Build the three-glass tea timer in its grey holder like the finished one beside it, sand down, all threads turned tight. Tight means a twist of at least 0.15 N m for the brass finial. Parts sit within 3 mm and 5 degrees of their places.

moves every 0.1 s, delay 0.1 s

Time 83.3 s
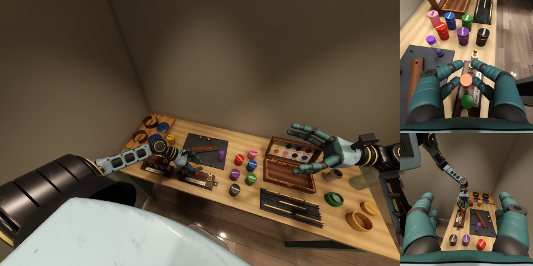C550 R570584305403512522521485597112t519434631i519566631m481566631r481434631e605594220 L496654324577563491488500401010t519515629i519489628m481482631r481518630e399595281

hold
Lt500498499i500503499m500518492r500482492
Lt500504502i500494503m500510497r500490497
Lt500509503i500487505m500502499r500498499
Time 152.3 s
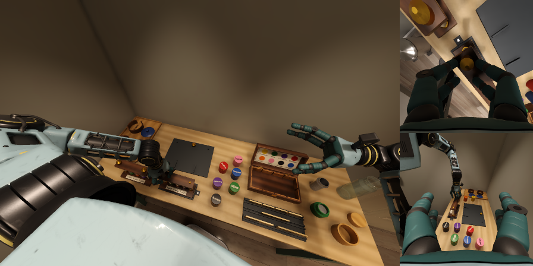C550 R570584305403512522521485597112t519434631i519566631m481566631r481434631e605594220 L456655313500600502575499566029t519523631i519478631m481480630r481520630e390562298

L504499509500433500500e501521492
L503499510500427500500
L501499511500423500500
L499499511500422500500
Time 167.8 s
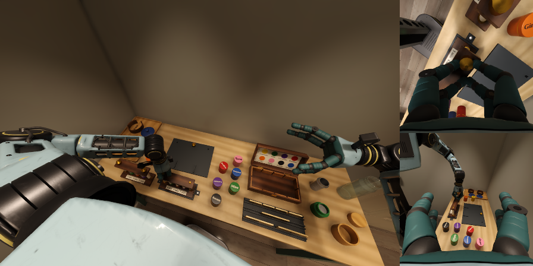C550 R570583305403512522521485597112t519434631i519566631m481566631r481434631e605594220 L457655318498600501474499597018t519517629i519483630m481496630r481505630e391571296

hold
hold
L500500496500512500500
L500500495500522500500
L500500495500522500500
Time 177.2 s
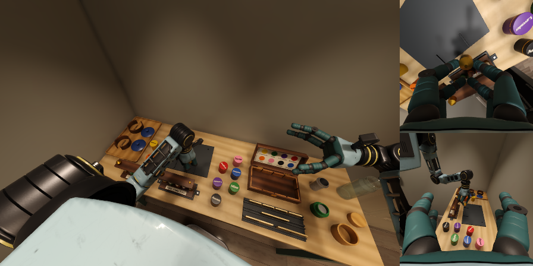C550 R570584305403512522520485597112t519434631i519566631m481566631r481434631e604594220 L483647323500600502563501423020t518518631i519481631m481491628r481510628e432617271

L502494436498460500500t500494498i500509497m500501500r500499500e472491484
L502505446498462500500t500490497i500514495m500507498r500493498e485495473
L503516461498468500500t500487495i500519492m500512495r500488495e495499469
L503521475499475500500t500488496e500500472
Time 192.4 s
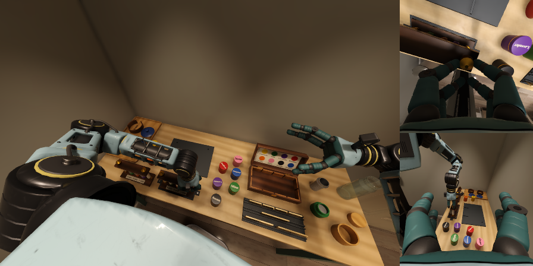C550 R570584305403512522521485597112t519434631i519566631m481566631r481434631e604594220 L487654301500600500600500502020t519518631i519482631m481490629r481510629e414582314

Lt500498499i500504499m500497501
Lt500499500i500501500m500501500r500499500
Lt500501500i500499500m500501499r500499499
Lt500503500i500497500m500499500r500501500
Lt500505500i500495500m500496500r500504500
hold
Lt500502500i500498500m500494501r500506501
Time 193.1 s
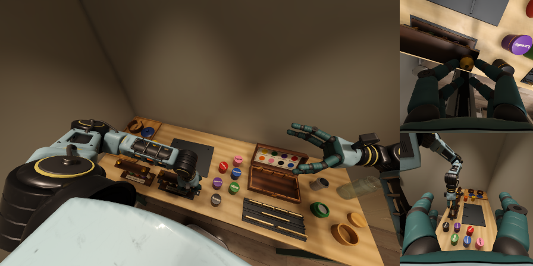C550 R570584305403512522521485597112t519434631i519566631m481566631r481434631e604594220 L487654301500600500600500502026t519522632i519479631m481487629r481513629e414582314

Lm500494501r500506501
L501499499500497500500t500499499m500494501r500506501
L503499499500484500500m500495501
L505499500500468500500r500503501
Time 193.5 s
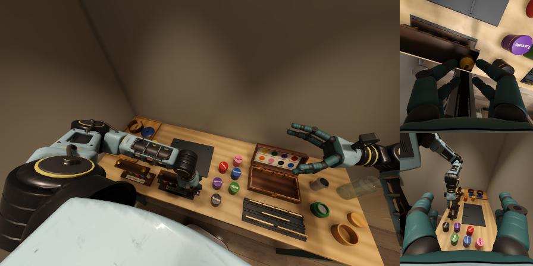C550 R570584305403512522521485597112t519434631i519566631m481566631r481434631e604594220 L487654301500600500600500503031t519524631i519477631m481481630r481519630e414582314

L507499502500450500500
L509499504500436500500
L509500506500427500500
L508500508500422500500
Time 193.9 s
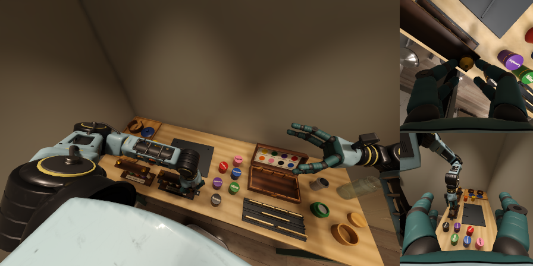C550 R570584305403512522521485597112t519434631i519566631m481566631r481434631e604594220 L489654301500600500590500544030t519523631i519477631m481478631r481522631e415584313

L506500510500420500500
L504500511500420500500
L502500511501420500500
L499499511501420500500
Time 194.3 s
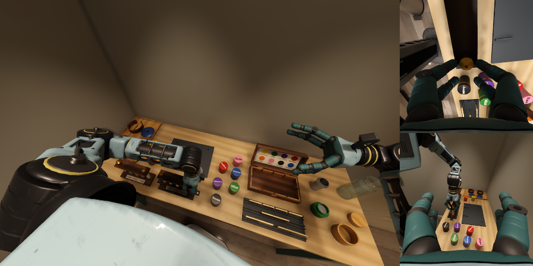C550 R570584305403512522521485597112t519434631i519566631m481566631r481434631e604594220 L492654304500600499528501596030t519523631i519477631m481478631r481522631e416589311

L496500511500420500500
L493500510500420500500
L491500509500420500500
L489500507500420500500
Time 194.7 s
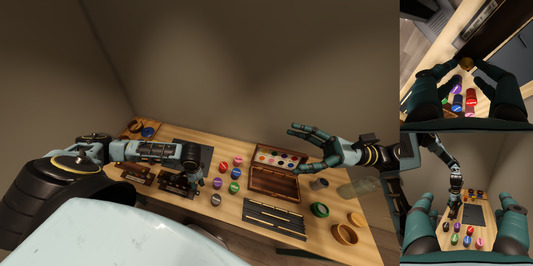C550 R570584305403512522521485597112t519434631i519566631m481566631r481434631e604594220 L491654308500600500447500585030t519523631i519477631m481478631r481522631e415592307

L488500505500420500500
L487500502500420500500
L487499500500421500500
L487499497500421500500
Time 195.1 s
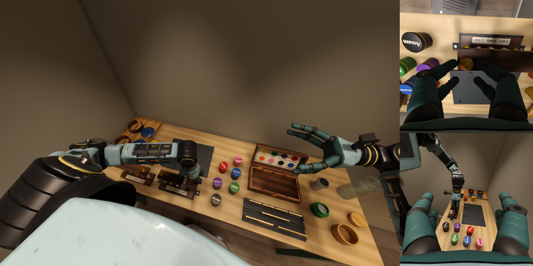C550 R570584305403512522521485597112t519434631i519566631m481566631r481434631e604594220 L488654310500600500401500516030t519523631i519477631m481478631r481522631e412594303

L488500495500420501500
L489500492500420501500
L491500490500420501500e496516471
L492500488500420500500e498518467
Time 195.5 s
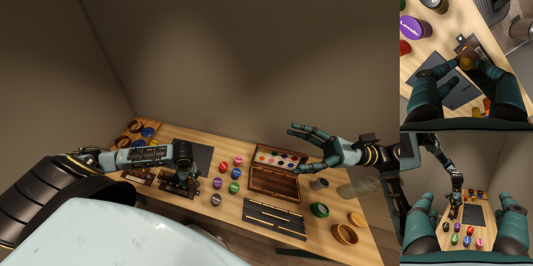C550 R570584305403512522521485597112t519434631i519566631m481566631r481434631e605594220 L485654309500600499423500437030t519523631i519477631m481478631r481522631e409596297

L495500487501420500500
L497500486501420500500
L500500486500420501500
L503499487500420501500
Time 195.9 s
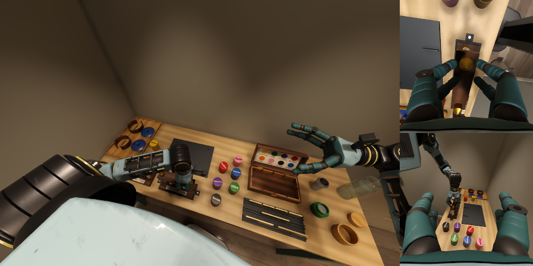C550 R570584305403512522521485597112t519434631i519566631m481566631r481434631e605594220 L483654306500600500496500400030t519523631i519477631m481478631r481522631e409602286

L505499488500420501500
L508500490500420501500
L509500491500420500500e533522453
L510500494501421500500e537519455
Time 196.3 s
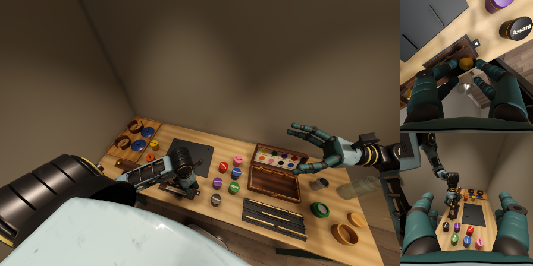C550 R570584305403512522521485597112t519434631i519566631m481566631r481434631e605594220 L484654302500600499572499431030t519523631i519477631m481478631r481522631e415610272

L510500496501428501500e537515460
L509500498500439501500e535511467
L506500498500459501500
L503499499500477500500
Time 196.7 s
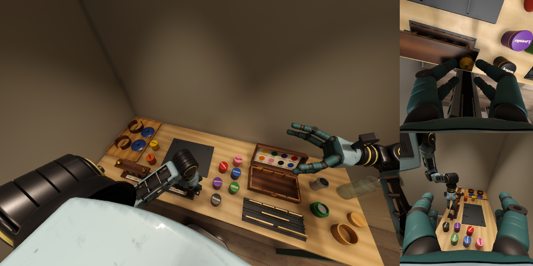C550 R570584305403512522521485597112t519434631i519566631m481566631r481434631e604594220 L487654301500600500600500502030t519523631i519477631m481478631r481522631e426616259

hold
L499500500
hold
hold
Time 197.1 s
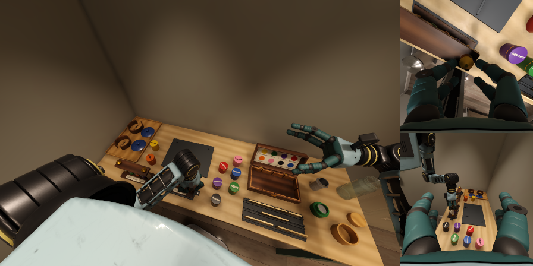C550 R570584305403512522521485597112t519434631i519566631m481566631r481434631e604594220 L488654301500600499597500522030t519523631i519477631m481478631r481522631e429616256

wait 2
Lt500496500i500506500m500504500r500495500
hold
Lt500496500m500504500r500495500
Lt499500500i500502499m500501500r500499499
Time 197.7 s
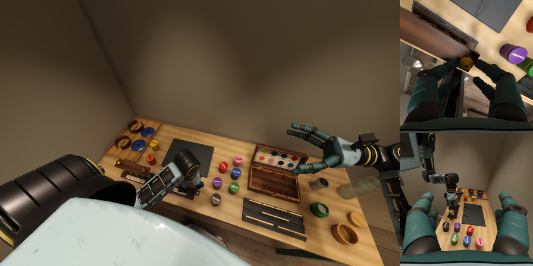C550 R570584305403512522521485597112t519434631i519566631m481566631r481434631e604594220 L488654301500600500597500522024t519520631i519480631m481480631r481520631e429616256

Lt500491497i500515494m500513495r500486495
Lt500483493i500528486m500526488r500474487
L498500499501508500500t500479490i500533482m500530483r500470483
L496500499501523500500t500481492i500530484m500520489r500480489
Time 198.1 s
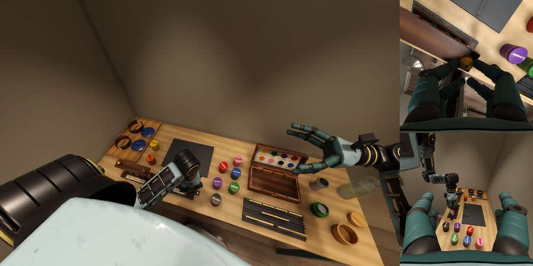C550 R570584305403512522521485597112t519434631i519566631m481566631r481434631e604594220 L488654301500600499598500522019t519518630i519483630m481494626r481505626e429616256

L493499499501541500500t500482493i500529486m500515492r500485492
L490499500500558500500t500484494i500527487m500513494r500487494e468489535
L489500502500569500500i500526488m500511494r500488494e463485544
L488500505500576500500t500486495i500524489m500510495r500490495
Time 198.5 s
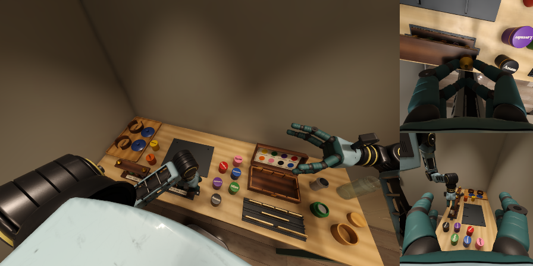C550 R570584305403512522521485597112t519434631i519566631m481566631r481434631e605594220 L487654301500600500598500480019t519517630i519483631m481494626r481505626e424615261

L489500507499578500500t500488496i500522491m500508496r500492496
L491500509499579500500t500489497i500521492m500506497r500494497
L493500510499580500500t500490497i500519493m500505498r500495498
L496500511499580500500i500518493m500504498r500496498
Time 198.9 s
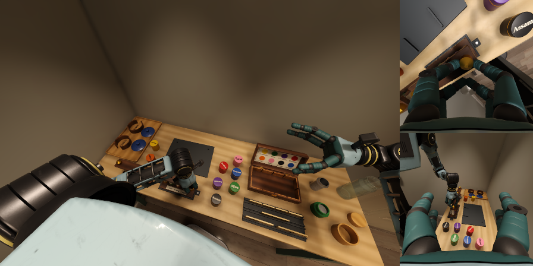C550 R570583305403512522521485597112t519434631i519566631m481566631r481434631e605594220 L484654303500600500552501414019t519517630i519482631m481494627r481505627e413608276

L499500512499580500500t500491497i500517494m500503499r500497499
L501500511500579500500t500492497i500516494m500502499r500498499
L504500511500579500500t500493498i500515495m500501500r500499500
L506500509500579500500i500514495
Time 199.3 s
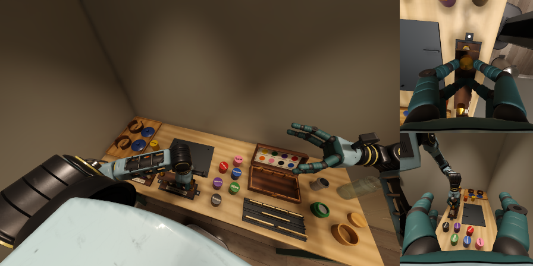C550 R570583305403512522521485597112t519434631i519566631m481566631r481434631e605594220 L483654307500600500470500405020t519518630i519482631m481493627r481506627e409601288

L509500508499579500500t500493498m500501500r500499500
L510500506499580500500i500513496m500501500r500499500
L512500503500580500500t500494498
L512500501500580500500m500501500r500500499
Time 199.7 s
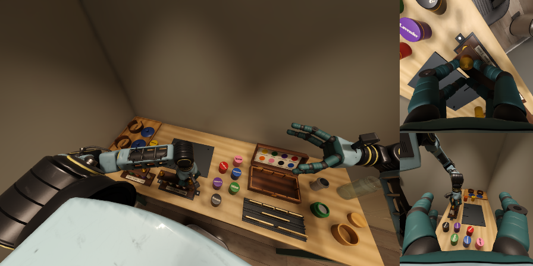C550 R570583305403512522521485597112t519434631i519566631m481566631r481434631e605594220 L486654310500600500409500458020t519518630i519482631m481492628r481507628e410596297

L512500498500579500500i499512496m500499500r500501500
L512500496500579500500i499511496
L511500493500580500500i499512496m500500499
L510500491500580500500t500492498i499513495m500502499r500498499
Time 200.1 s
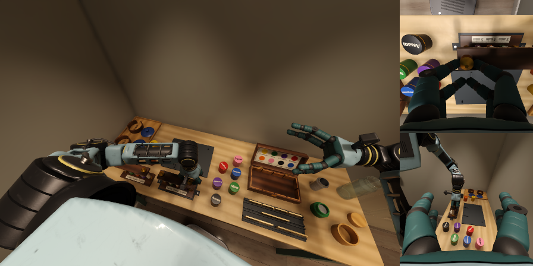C550 R570583305403512522521485597112t519434631i519566631m481566631r481434631e604594220 L489654310500600500408500540020t519519630i519482631m481492628r481507628e413594304

L507500489500580500500i499514495m500503499r500497499
L505500488500579500500t500491497i499515494m500504498r500496498
L502500487500579500500i499515495m500503499
L500500486500579500500i499514495
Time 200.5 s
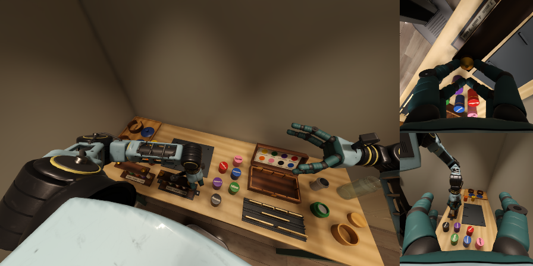C550 R570584305403512522521485597112t519434631i519566631m481566631r481434631e604594220 L492654307500600500469500595020t519519631i519483631m481493627r481506627e416591308

L497500486499580500500i499514495m500502499r500498499
L494500487499580500500
L492500489499580500500
L490500490500579500500
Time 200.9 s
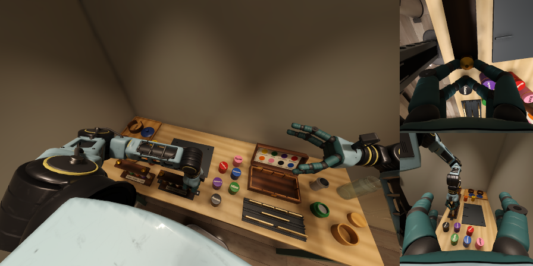C550 R570583305403512522521485597112t519434631i519566631m481566631r481434631e604594220 L491654303500600500551500586020t519519630i519483631m481493627r481506627e416588311

L489500493500575500500
L489500495500567500500
L491500497500552500500
L494500498500532500500
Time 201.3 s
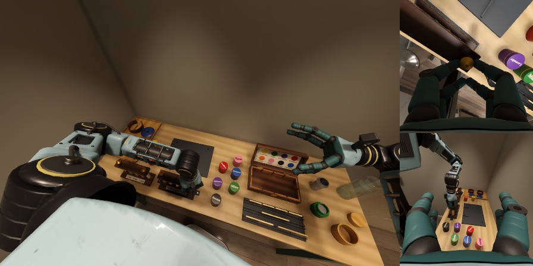C550 R570583305403512522521485597112t519434631i519566631m481566631r481434631e604594220 L489654301500600500597500526020t519518630i519483631m481493627r481506627e415584314

L497500499
hold
hold
hold
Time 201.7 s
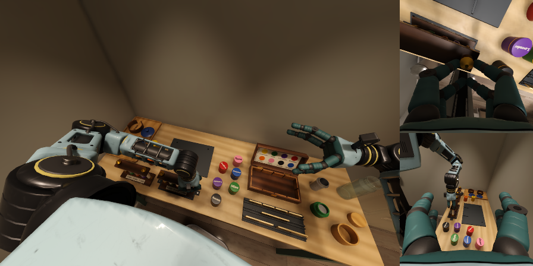C550 R570583305403512522521485597112t519434631i519566631m481566631r481434631e604594220 L488654301500600500600500506020t519518630i519483631m481493627r481506627e414582314

hold
Lt500496499i499507498m500501500r500499500
Lt500501500i500501500m500500501r500501500
Lt500502500i500498500m500498500r500502500
Lt500504500i500496500m500496500r500504500
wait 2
Lt500499500m500493502r500508502
Lt500499501i500499500m500491503r500510503
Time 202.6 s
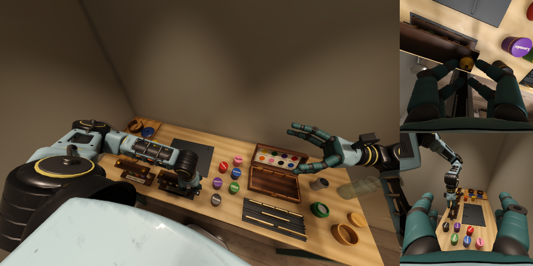C550 R570583305403512522521485597112t519434631i519566631m481566631r481434631e604594220 L488654301500600500600500506028t519523631i519479631m481489628r481510627e414582314

L501500499500492500500m500491503r500510503
L503499500500476500500t500501500m500493502r500507502
L506499501500457500500
L509499503500439500500r500503501
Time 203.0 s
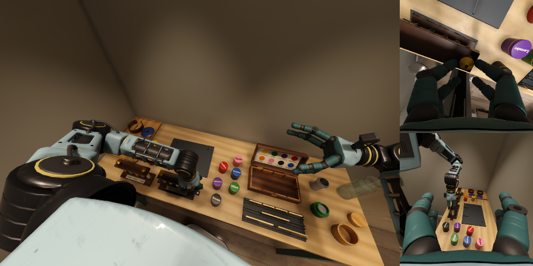C550 R570583305403512522521485597112t519434631i519566631m481566631r481434631e605594220 L488654301500600500599500513028t519522631i519478631m481480630r481520630e415583314

L510499506500427500500m500498500
L509499508500421500500
L507499510500418500500
L504500511500417500500
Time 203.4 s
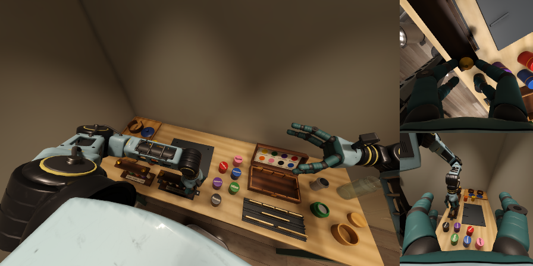C550 R570583305403512522521485597112t519434631i519566631m481566631r481434631e604594220 L491654302500600500568500573029t519523631i519478631m481478631r481522631e416587312

L502500512501417500500
L499500512501417500500
L496500512501417500500
L493500511500416500500
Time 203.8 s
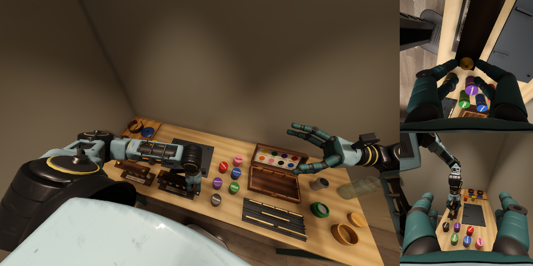C550 R570583305403512522521485597112t519434631i519566631m481566631r481434631e604594220 L492654306500600500487500599029t519523631i519478631m481477631r481522631e416590309

L490500509500416500500
L489499507500416500500
L487500504500417500500
L486499502501417500500
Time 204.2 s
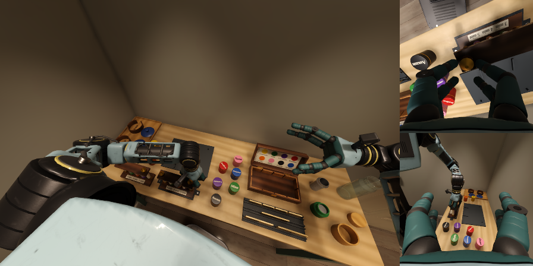C550 R570583305403512522521485597112t519434631i519566631m481566631r481434631e604594220 L490654309500600499415500552029t519523631i519478631m481477631r481522631e414593305

L486500499501417500500
L487500496500417500500
L488500493500416500500
L489500491500416500500
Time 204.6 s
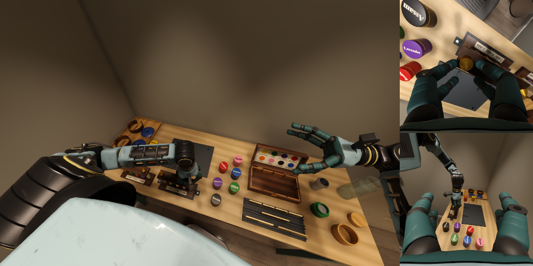C550 R570583305403512522521485597112t519434631i519566631m481566631r481434631e605594220 L486654310500600500405500468029t519523631i519478631m481477631r481522631e410595299

L491500489500416501500
L493500487500417501500
L496500486500417500500
L499500486500417500500
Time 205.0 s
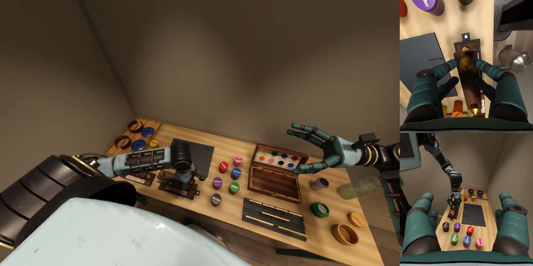C550 R570583305403512522521485597112t519434631i519566631m481566631r481434631e605594220 L483654307500600500465500406029t519523631i519478631m481477631r481522631e408599291

L502500486500416500500
L505499487500416501500
L507499489500416501500
L509500491500417501500
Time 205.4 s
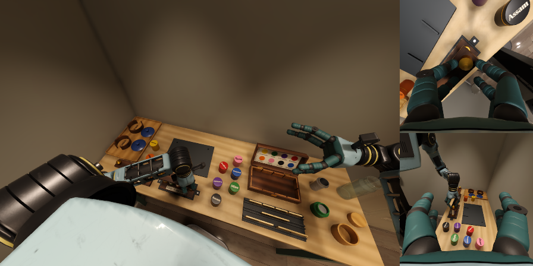C550 R570583305403512522521485597112t519434631i519566631m481566631r481434631e605594220 L484654303501600499550499414029t519523631i519478631m481477631r481522631e411607279

L510500493500421501500
L510500495500430501500
L508500496501446501500e529511470
L505500498501467501500
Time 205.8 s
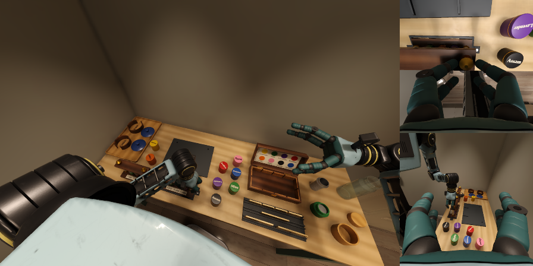C550 R570583305403512522521485597112t519434631i519566631m481566631r481434631e604594220 L486654301500600499598499481029t519523631i519478631m481477631r481522631e422614264

hold
L500500500500494500500
hold
hold
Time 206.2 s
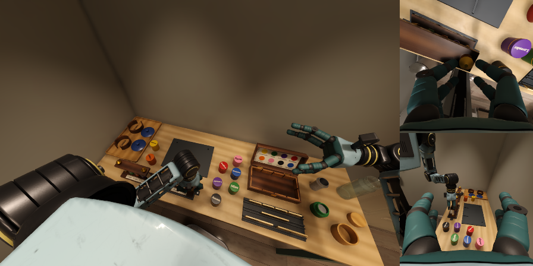C550 R570584305403512522521485597112t519434631i519566631m481566631r481434631e604594220 L488654301500600500600500509029t519523631i519478631m481477631r481522631e426616259

hold
Lt500496500i500505500m500504500r500495500
hold
Lt500496500i500505500r500495500
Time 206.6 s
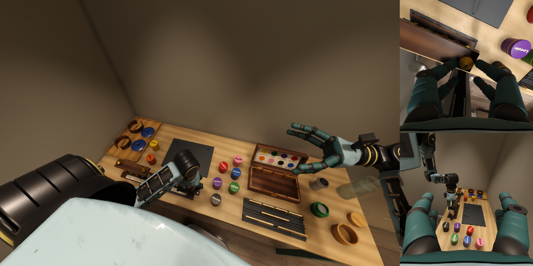C550 R570584305403512522521485597112t519434631i519566631m481566631r481434631e604594220 L488654301500600500600500510026t519521631i519479631m481479631r481521631e426616259

Lt500501500i500502499m500500501r500499499
Lt500492497i500516494m500513495r500486494
Lt500483493i500528486m500526488r500474487
L498499499500508500500t500478490i500534481m500532482r500469482
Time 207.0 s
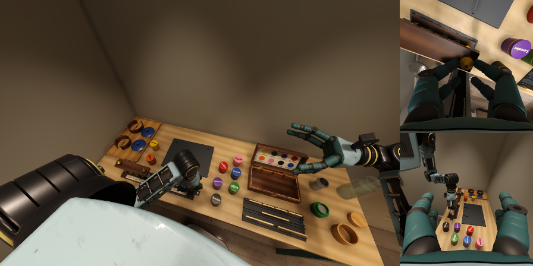C550 R570584305403512522521485597112t519434631i519566631m481566631r481434631e604594220 L488654301500600500600500510020t519519630i519482631m481485630r481513629e426616259

L496499499500523500500t500480491i500532483m500522488r500479488
L493499500501541500500t500481492i500530484m500516491r500484492
L490500502501558499500t500483493i500528486m500514493r500486493e469486535
L489500503500569499500t500484494i500527487m500513494r500488494e466481543
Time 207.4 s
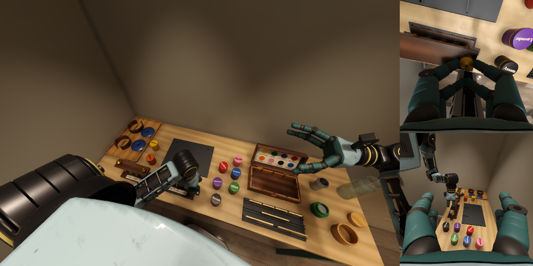C550 R570584305403512522521485597112t519434631i519566631m481566631r481434631e604594220 L487655301500600500599500485018t519517630i519483631m481494626r481504626e423615262

L489500506500575500500t500485495i500526489m500511495r500489495e467477547
L490500508500577500500t500486495i500524489m500510495r500491495e472475548
L492500510500578500500t500487496i500523490m500509496r500492496
L495500511499578500500t500489496i500521491m500507497r500494497
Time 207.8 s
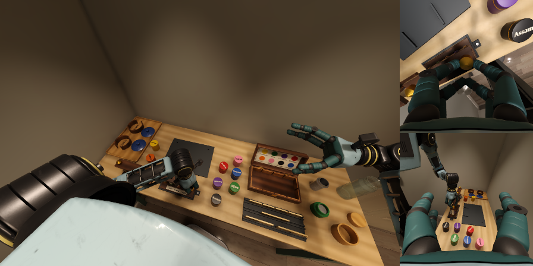C550 R570584305403512522521485597112t519434631i519566631m481566631r481434631e605594220 L484655303500600501559501419019t519517630i519482631m481493627r481504626e414609275

L497500511499579500500t500490497i500519493m500505498r500495498
L500500511499579500500t500491497i500518493m500504498r500497499
L503500511500579500500i500517494
L505500510500579500500t500492498i500516494m500503499r500498499
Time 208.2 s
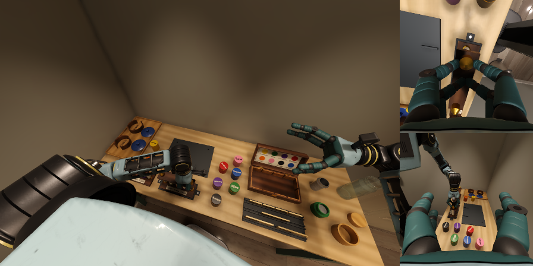C550 R570583305403512522521485597112t519434631i519566631m481566631r481434631e605594220 L483655307500600500480500402019t519518630i519482631m481493627r481505627e409601288

L507500509500579500500m500502499
L510500507500579500500t500493498i500515494r500499499
L511500504500578500500i500514495m500501499r500499500
L512500502500578500500t500493498r500499500
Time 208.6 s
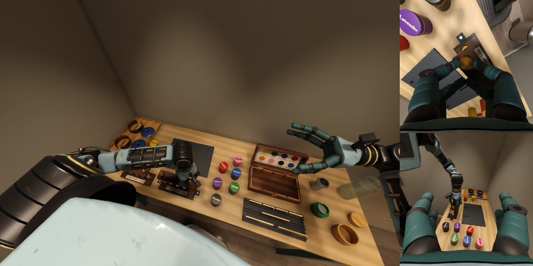C550 R570583305403512522521485597112t519434631i519566631m481566631r481434631e605594220 L485655310500600500414500449020t518518630i519482631m481492628r481506627e409596297

L512500499500579500500i500513496r500499500
L512500497500579500500m500501500
L512500495500579500500
L510500492500579500500
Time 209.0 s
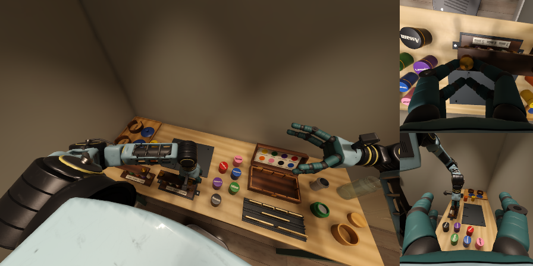C550 R570583305403512522521485597112t519434631i519566631m481566631r481434631e604594220 L489654310500600500404500529020t518518630i519482631m481492628r481506627e412593303

L509500490500579500500
L506501489500579500500t500493498m500501500r500500499
L504501488500579500500t500494498i500512496m500500499r500501500
L501500487500579500500m500499500
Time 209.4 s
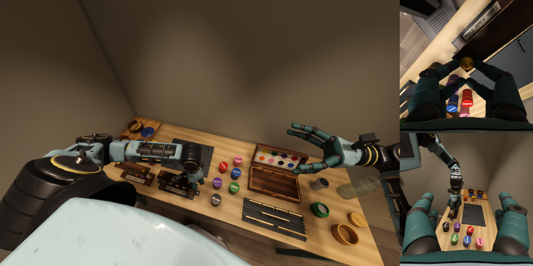C550 R570583305403512522521485597112t519434631i519566631m481566631r481434631e604594220 L492655308500600500458500591020t518518631i519482631m481492628r481506627e415591308

L498500486500579500500
L496500487500578500500t500492498i500513495m500502500r500498500
L493500488500578500500i500515495m500504499r500497499
L491500489499578500500t500491497i500515494
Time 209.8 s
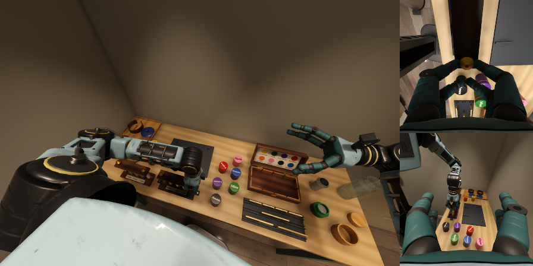C550 R570583305403512522521485597112t519434631i519566631m481566631r481434631e604594220 L492655304500600500539500592020t518519631i519483631m481491628r481506627e416589311

L489500491499579500500m500502499
L489500494499575500500t500492498i500513496m500500499r500499500
L489500496500567500500t500493498i500512496m500499500r500501500
L491500498500551500500i500511496
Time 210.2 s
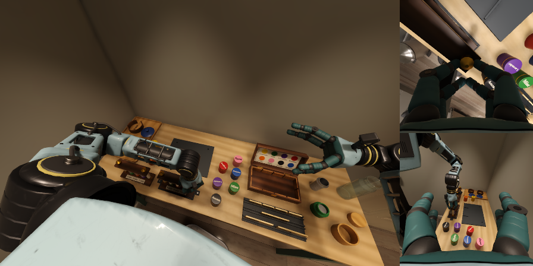C550 R570583305403512522521485597112t519434631i519566631m481566631r481434631e604594220 L489655301500600500594500535020t518519631i519483631m481492628r481506627e415584314

L494500499500532500500
hold
hold
Li500512496m500501500r500499500
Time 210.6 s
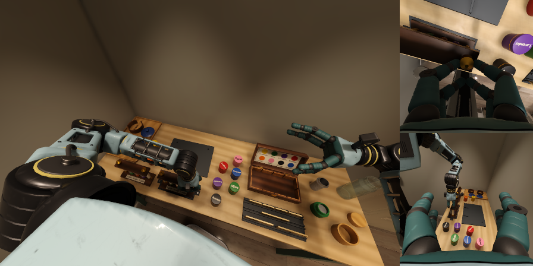C550 R570583305403512522521485597112t519434631i519566631m481566631r481434631e604594220 L487655301500600500600500500020t518519631i519482631m481491628r481507627e414582315

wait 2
Lt500496499i500506498
Lt500499500i500499500m500499500r500501500
Lt500502500i500498500m500497500r500503500
Lt500504500i500496500m500495500r500505500
Lt500504500
hold
